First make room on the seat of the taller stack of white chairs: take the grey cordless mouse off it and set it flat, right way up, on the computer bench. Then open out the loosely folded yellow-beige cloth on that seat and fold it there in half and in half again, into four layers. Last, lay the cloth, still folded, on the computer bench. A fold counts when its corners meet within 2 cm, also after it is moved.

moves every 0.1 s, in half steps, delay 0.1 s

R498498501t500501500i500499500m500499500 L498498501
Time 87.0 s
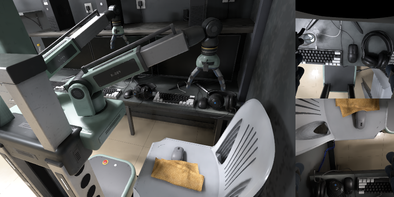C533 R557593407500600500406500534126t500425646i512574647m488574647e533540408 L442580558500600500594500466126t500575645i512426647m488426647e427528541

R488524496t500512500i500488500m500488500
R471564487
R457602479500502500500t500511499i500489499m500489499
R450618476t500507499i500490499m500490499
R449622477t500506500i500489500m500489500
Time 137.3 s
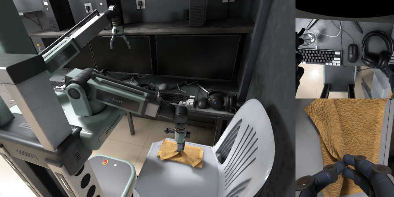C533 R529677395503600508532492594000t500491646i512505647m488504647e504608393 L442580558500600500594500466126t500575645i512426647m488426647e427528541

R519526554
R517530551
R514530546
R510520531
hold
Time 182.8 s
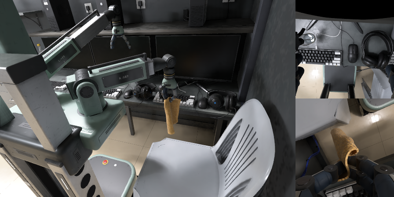C533 R521638453500600500423500564000t500494644i512507646m488507646e498578443 L442580558500600500594500466126t500575645i512426647m488426647e427528541

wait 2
R517508471
R535516441
R550524416
R551526411
R544526407
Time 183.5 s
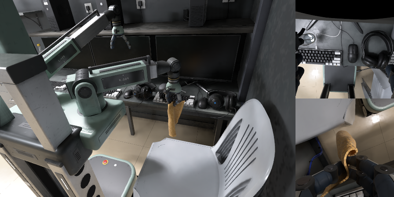C533 R528641443500600500423500564000t500494644i512507646m488507646e503579437 L442580558500600500594500466126t500575645i512426647m488426647e427528541

R536526405
R525524403500502500500
R516524399499504498500
R506526398
R501526398499504498500
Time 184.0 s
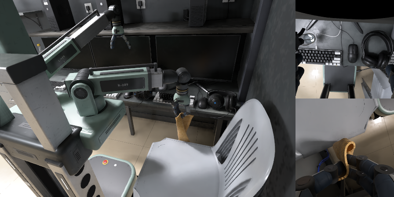C533 R535648420500600500424500565000t500494644i512507646m488507646e510585418 L442580558500600500594500466126t500575645i512426647m488426647e427528541

R498530401500508500500
R496534404500512500500
R492540406503516501500
R492544409503520501500
R490546410504524500500
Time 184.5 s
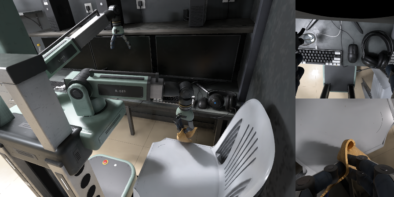C533 R534655401500600502429498571000t500494644i512507646m488507646e510590404 L442580558500600500594500466126t500575645i512426647m488426647e427528541

R489548413504524500500
R487548414504524500500
R489548416503524501500
R487550417504526502500
R487550421504528502500
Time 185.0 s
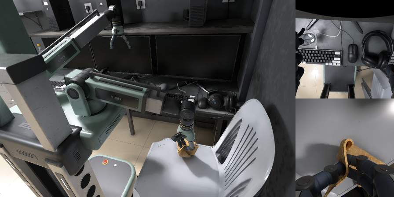C533 R533666382500600506443495582000t500494644i512507646m488507646e509599387 L442580558500600500594500466126t500575645i512426647m488426647e427528541

R490548429505532501500
R492544437504536502500
R491544442505540504500
R492544444505540504500
R490546445505540504500
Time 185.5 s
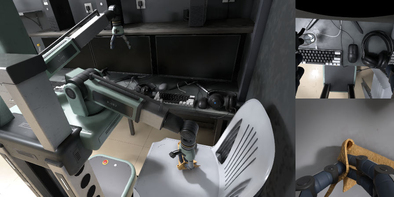C533 R530678366500599510469490595000t500494644i512507646m488507646e509610370 L442580558500600500594500466126t500575645i512426647m488426647e427528541

R493546446505540504500
R491546447505542504500
R492542449505540504500
R494528464502528503500
R497514483
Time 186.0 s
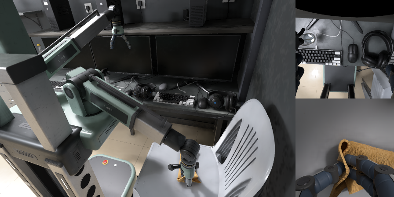C533 R529688354500599514498486599000t500494644i512507646m488507646e509618358 L442580558500600500594500466126t500575645i512426647m488426647e427528541

hold
hold
hold
R504466521496504500500
R507432542491510501500
R510406559489514502500
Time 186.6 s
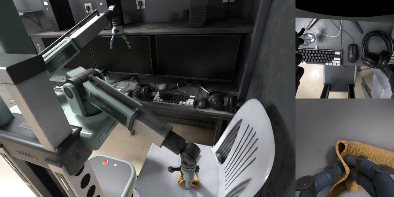C533 R529687354500599514500486599000t500494644i512507646m488507646e509618358 L442580558500600500594500466126t500575645i512426647m488426647e427528541

R511402564489514502500
R511402564489514502500
R512404565488514500500
R512406570488514500500
R512408574489514502500
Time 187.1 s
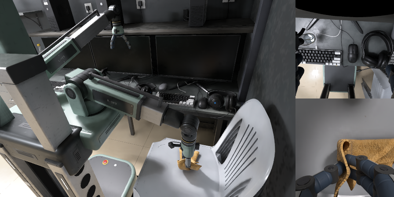C533 R532665369500600504512496599000t500494644i512507646m488507646e509597377 L442580558500600500594500466126t500575645i512426647m488426647e427528541

R516412579494510501500
R516416584
R519422589
R518424592
R520428595
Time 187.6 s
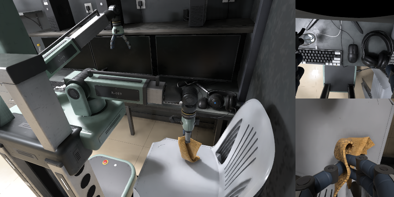C533 R535648385500600500517500599000t500494644i512507646m488507646e510586390 L442580558500600500594500466126t500575645i512426647m488426647e427528541

R521428597
R521432600
R521436600
R522446601
R522456601
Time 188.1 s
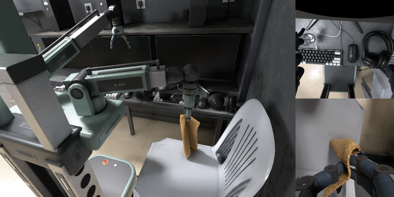C533 R539634406500600500517500599000t500494644i512507646m488507646e514574407 L442580558500600500594500466126t500575645i512426647m488426647e427528541

R522472601
R520488598
R520504595
R520516591
R517532578
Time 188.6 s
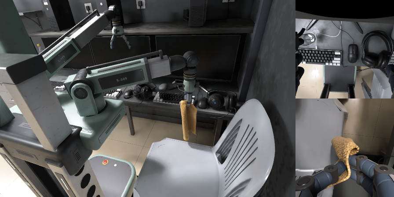C533 R544629429500600500517500599000t500494644i512507646m488507646e520570427 L442580558500600500594500466126t500575645i512426647m488426647e427528541

R512546563
R507558542
R503560528
R501542513
R500520507
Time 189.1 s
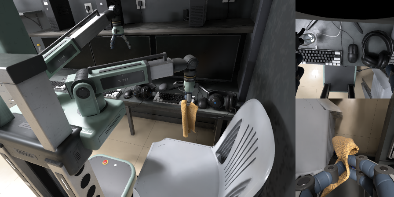C533 R546639440499600500517500599000t500494644i512507646m488507646e522578434 L442580558500600500594500466126t500575645i512426647m488426647e427528541

hold
hold
hold
hold
hold
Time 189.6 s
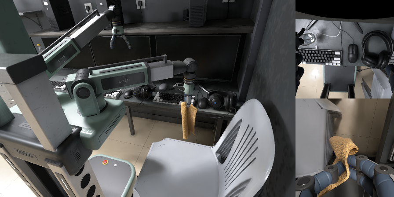C533 R547641441500600500517500599000t500494644i512507646m488507646e522580435 L442580558500600500594500466126t500575645i512426647m488426647e427528541

hold
hold
hold
hold
hold
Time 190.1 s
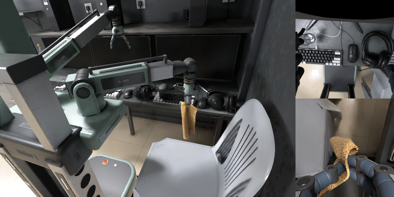C533 R547641441500600500517500599000t500494644i512507646m488507646e522580435 L442580558500600500594500466126t500575645i512426647m488426647e427528541

hold
hold
hold
hold
hold
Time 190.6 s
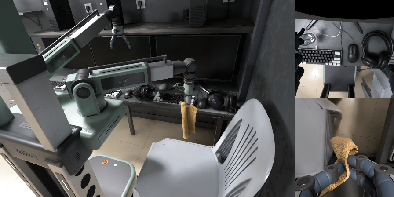C533 R547641441500600500517500599000t500494644i512507646m488507646e522580435 L442580558500600500594500466126t500575645i512426647m488426647e427528541

hold
hold
hold
hold
hold
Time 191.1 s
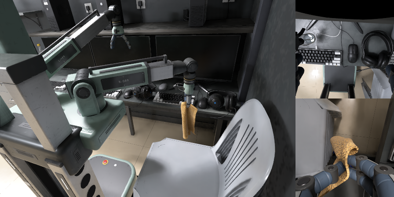C533 R547641441500600500517500599000t500494644i512507646m488507646e522580435 L442580558500600500594500466126t500575645i512426647m488426647e427528541

hold
hold
hold
hold
hold
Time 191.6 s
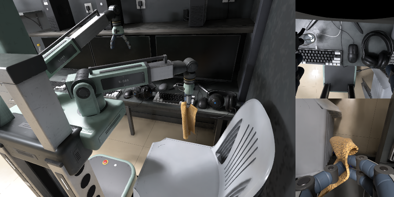C533 R547641441500600500517500599000t500494644i512507646m488507646e522580435 L442580558500600500594500466126t500575645i512426647m488426647e427528541

R496506486499514498500
R492514472499530498500
R488520461500542500500
R488520458500544500500
R487520456500542500500
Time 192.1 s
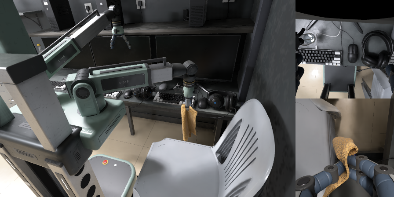C533 R545644436500600500536500593000t500494644i512507646m488507646e521583430 L442580558500600500594500466126t500575645i512426647m488426647e427528541

R487520452500538500500
R483518440500526500500
R480518428500514500500
R478518417
R478518413
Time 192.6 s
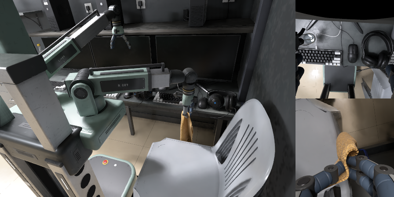C533 R543649424500600501553499585000t500494644i512507646m488507646e518585422 L442580558500600500594500466126t500575645i512426647m488426647e427528541

R478520413
R476522414
R479526415500498500500
R480530416502496499500
R481534418502494499500
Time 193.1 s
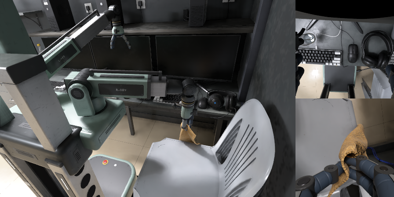C533 R538654405500600501552499585000t500494644i512507646m488507646e513589407 L442580558500600500594500466126t500575645i512426647m488426647e427528541

R482540420503492498500
R483542422503492498500
R483544422503492498500
R484544423503494498500
R484544423503492498500
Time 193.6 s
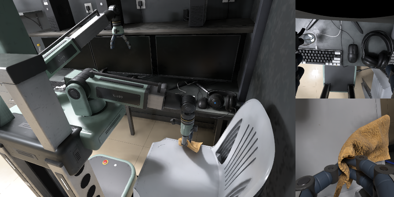C533 R534664386501600505547495588000t500494644i512507646m488507646e510598389 L442580558500600500594500466126t500575645i512426647m488426647e427528541

R483546426503492498500
R484546428503492498500
R486544434503492498500
R487542440502490496500
R487542445504490495500
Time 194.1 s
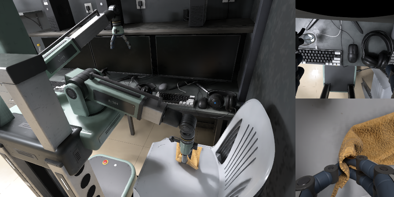C533 R532674372502600508542492590000t500494644i512507646m488507646e508605377 L442580558500600500594500466126t500575645i512426647m488426647e427528541

R487542447505490497500
R488542446505490497500
R488542446503488498500
R489544448502488496500
R490540452502490496500
